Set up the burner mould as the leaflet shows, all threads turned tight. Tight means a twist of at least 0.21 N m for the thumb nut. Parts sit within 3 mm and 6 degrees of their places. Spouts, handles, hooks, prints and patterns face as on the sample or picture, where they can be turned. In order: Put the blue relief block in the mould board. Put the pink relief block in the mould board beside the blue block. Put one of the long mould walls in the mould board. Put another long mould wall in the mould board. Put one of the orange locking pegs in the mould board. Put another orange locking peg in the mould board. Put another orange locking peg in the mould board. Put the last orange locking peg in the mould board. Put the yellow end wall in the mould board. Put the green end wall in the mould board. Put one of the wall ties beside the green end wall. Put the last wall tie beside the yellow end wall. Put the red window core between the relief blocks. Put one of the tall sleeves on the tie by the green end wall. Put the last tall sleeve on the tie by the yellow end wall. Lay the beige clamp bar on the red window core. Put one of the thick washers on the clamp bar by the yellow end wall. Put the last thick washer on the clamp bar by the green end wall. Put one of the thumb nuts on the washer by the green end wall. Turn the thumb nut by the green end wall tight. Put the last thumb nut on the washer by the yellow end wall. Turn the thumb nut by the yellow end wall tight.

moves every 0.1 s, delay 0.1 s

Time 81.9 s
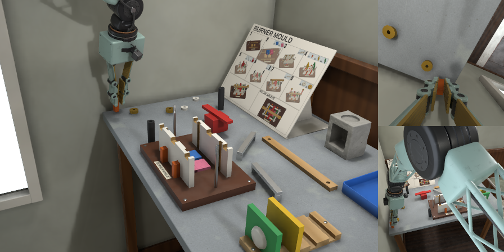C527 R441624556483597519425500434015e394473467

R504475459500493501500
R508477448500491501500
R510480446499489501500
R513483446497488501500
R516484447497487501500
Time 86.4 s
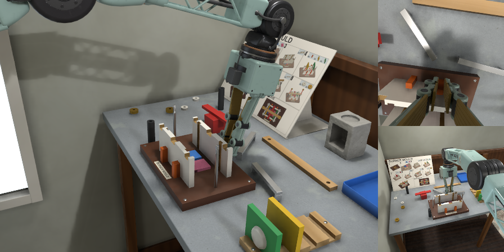C527 R530623470477597489544500410015e445518429

R500507500
hold
hold
hold
R500506500
R500508500
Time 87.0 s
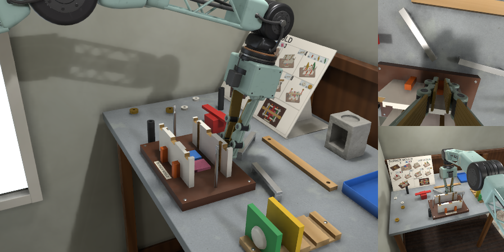C527 R530625470477597489544500410015e445519429

R500508500
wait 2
R500505500
R500503500
R500501500
R500500500
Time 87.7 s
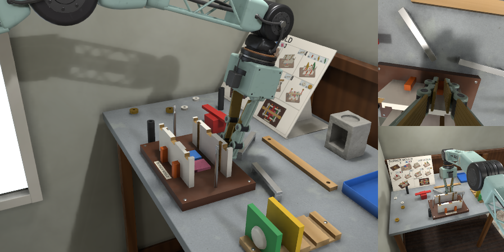C527 R530625470477597489544500410015e445519429

hold
hold
R500499500500500500513
hold
hold
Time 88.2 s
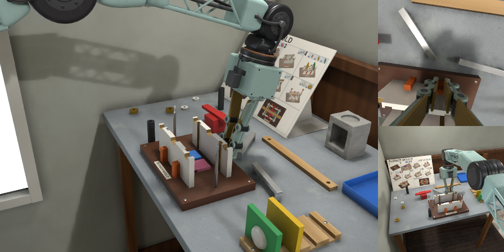C527 R530625470477597489544500410016e445518429

hold
R500496500
R500488500
R500479500
R500472500
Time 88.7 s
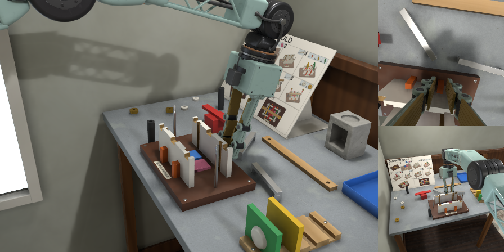C527 R530623470477597489544500410028e445517429

R500469500
R500468500
R502472493500504500500
R506480481500510499500
R509488470501515499504
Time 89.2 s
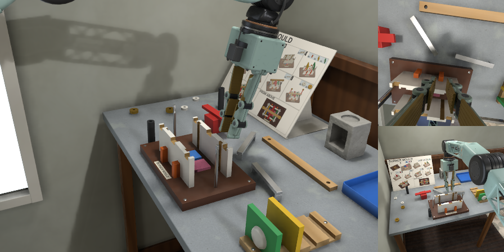C527 R530607470478597490542500409028e444509427

R510492466501518498500
R510496467501519497500
R509496470501519497500
R509497471501518497500
R509498472500518497500
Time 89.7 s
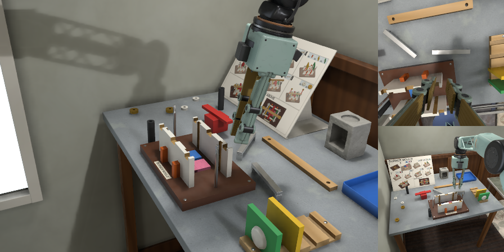C527 R535603453479598498512500401028e444495414

R509498472499519496500
R508499474499519496500
R508498474499518496500
R508498473499518497500
R508499474499518497500
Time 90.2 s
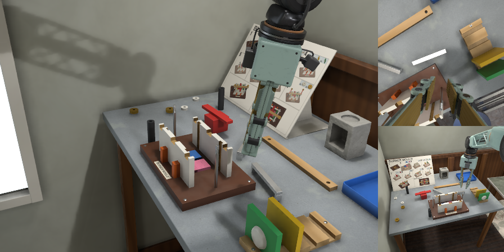C527 R539603439485599503478500403032e443485403

R508499474499518497500
R508499474498519497500
R508500474498519497500
R508500473498518497500
R509501472498518497500
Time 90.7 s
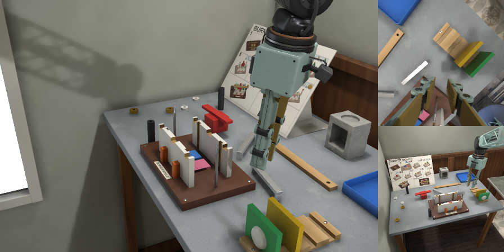C527 R543603425492599505446500416032e442478394

R509502471497519497500
R509502471497519497500
R509503471497518497500
R509506470497517498500
R509508473497514498500
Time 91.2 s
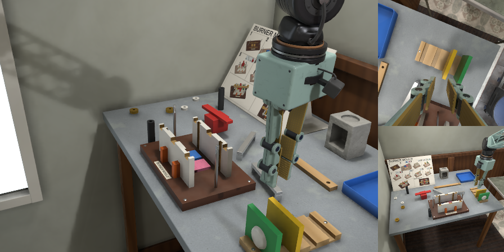C527 R548604410498600503421500439032e442475386

R507510478498512499500
R505510485498509499500
R503509491498506499500
R501506498
R500503500
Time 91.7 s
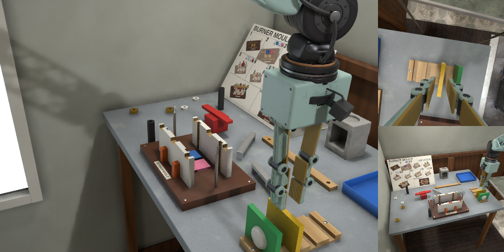C527 R551608400500600501410500456032e444477382

hold
R499500500
hold
R500503500
R500508499500501500500
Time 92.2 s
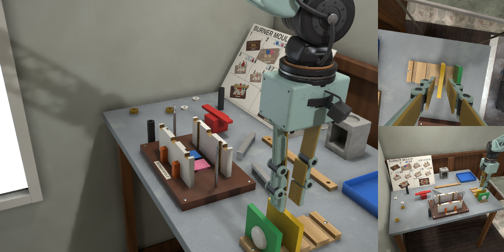C527 R551609400500600500410500456032e444477382

R500514499
R500518500
R500517500
R500514500
R500509500
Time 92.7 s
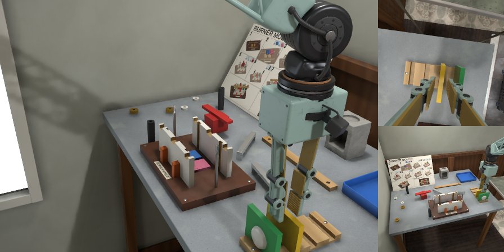C527 R551616400500600500410500457032e446480383

R500506500
hold
R500501500
hold
R500501500500500500468
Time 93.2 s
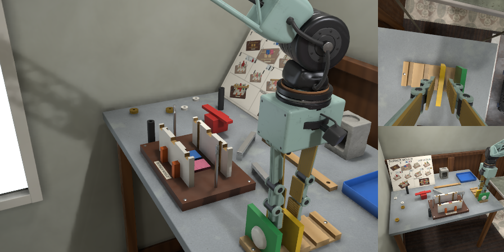C527 R551619400500600500410500457032e446481383

R500500500
hold
hold
hold
hold
R500496500
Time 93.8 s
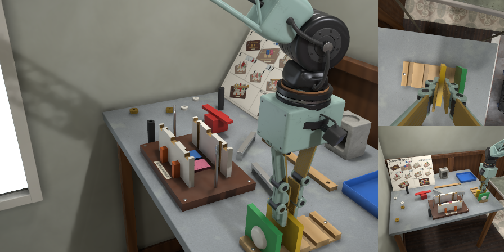C527 R551619400500600500410500457011e446481383

R500488500
R500478500500499500500
R500469500500498500500
R497462504500495500500
R493456511500489501500
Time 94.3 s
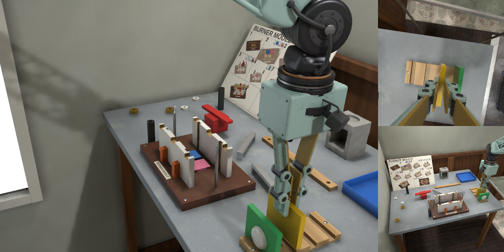C527 R551611400500600500410500456011e444477382

R488454520500484501500
R483459528499482501500
R479467533499482501500
R478474536500482501500
R477480536500481501500
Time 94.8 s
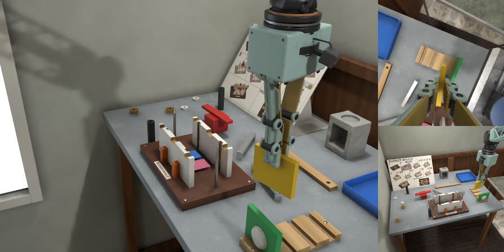C527 R544590411501600500425500433011e435464388

R477483537500481501500
R477488537500481501500
R478490536501481501500
R477491535501481502500
R477492535501482501500
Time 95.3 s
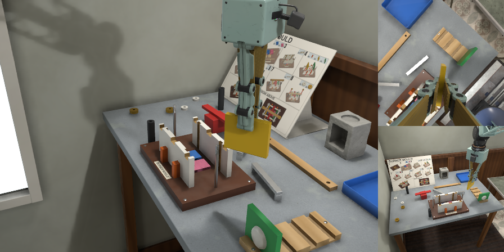C527 R532582430501600499453500412011e426455398

R477493536500482501500
R477495536500482501500
R478496537500481501500
R477496537501481501500
R476497538501481501500
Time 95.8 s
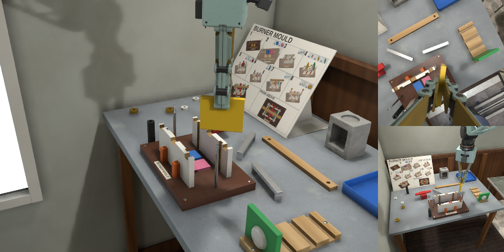C527 R520579449500600499485499401011e419450408

R475499539501481501500
R475502540501482501500
R474505541500482500500
R475511541501482500500
R476518538501483500500
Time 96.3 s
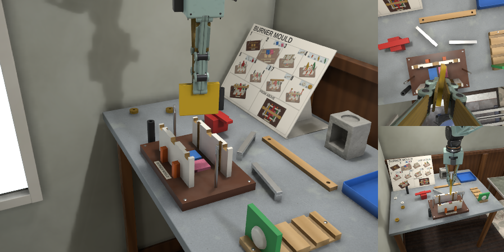C527 R508579470500600499519499402011e412448418

R482523529501486501500
R488525519501490501500
R494521509501493501500
R497515504501496500500
R499508501501498500500
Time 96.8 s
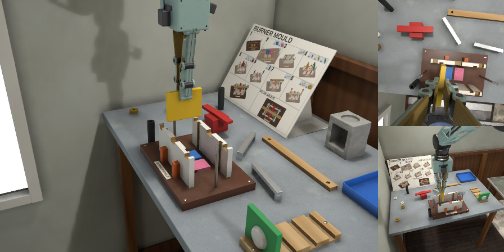C527 R499590483500600499541499409011e410452427

hold
hold
hold
hold
R501503501500500499500
